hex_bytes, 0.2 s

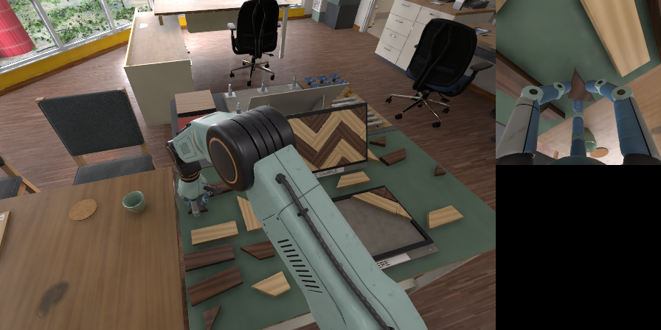R -174 682 450, 1 100 -7, -78 -4 -63, 26, tips 0 -21 146, 18 10 146, -18 10 147. Base. Camera 722, 0 72 69, 100 0 0

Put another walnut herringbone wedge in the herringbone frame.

90971369A7DD7E1A60ECF800800800800800800800800800800800800
